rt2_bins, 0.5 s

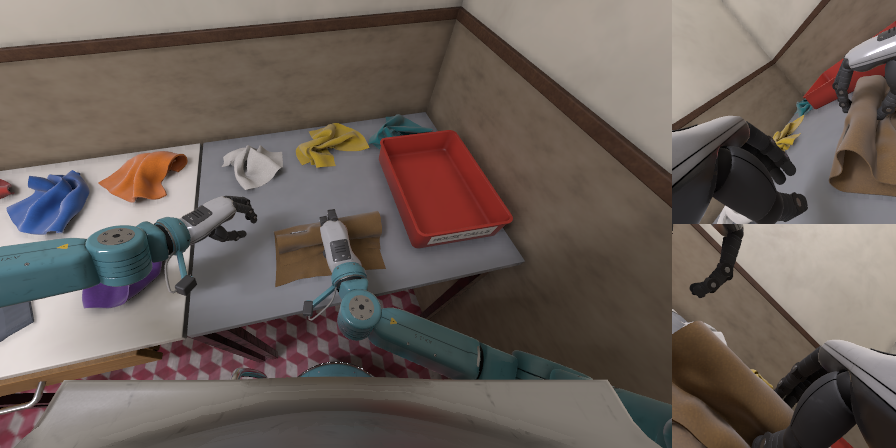R 456 19 48, 72 14 -68, 67 14 73, 35, tips 15 10 124, 21 61 126, 4 60 126. L 443 195 82, 33 -27 -91, -76 49 -42, 22, tips 15 -28 125, 21 -65 125, 4 -65 126. Base. Head 0 57. Camera 143 0 555, 54 0 -84, 0 -100 0

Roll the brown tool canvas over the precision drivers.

0 145 131 124 122 157 127 201 128 128 128 128 128 128 128 128 128 128 128 128 128 128 128 196 128 128 128 128 128 128 128 128 128 128 128 128 128 128
